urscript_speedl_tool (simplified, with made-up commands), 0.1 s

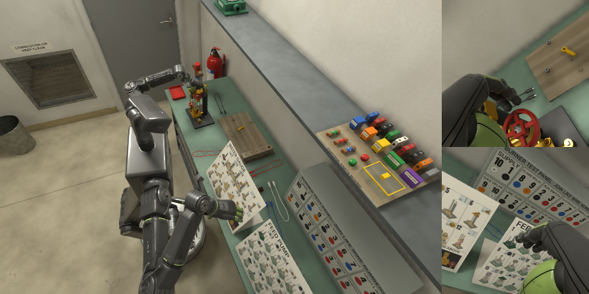R 52 908 344, 0 100 0, 98 0 19, 96, tips 15 -12 123, 21 106 124, 4 106 125, -13 107 122, -28 104 102. L -106 1010 1178, -1 100 0, -91 -1 -41, 64, tips 15 -6 125, 25 -85 125, 6 -85 125, -10 -41 59, -22 -40 53. Base. Camera 2114, 3 80 60, 100 -4 0

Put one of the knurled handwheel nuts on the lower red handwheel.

right: speedl(in_tool([0.000, 0.000, 0.000, 0.00, 0.00, 0.00]), a=5)
right: rq_move(0)
right: set_thumb([0.000, 0.000, 0.000])
right: set_index([0.000, 0.000, 0.000])
right: set_middle([0.000, 0.000, 0.000])
right: set_ring([0.000, 0.000, 0.000])
right: set_little([0.000, 0.000, 0.000])
left: speedl(in_tool([0.000, 0.000, 0.000, 0.00, 0.00, 0.00]), a=5)
left: rq_move(83)
left: set_thumb([0.000, 0.000, 0.000])
left: set_index([0.000, 0.000, 0.000])
left: set_middle([0.000, 0.000, 0.000])
left: set_ring([0.000, 0.000, 0.000])
left: set_little([0.000, 0.000, 0.000])
set_base([0.000, 0.000, 0.00])
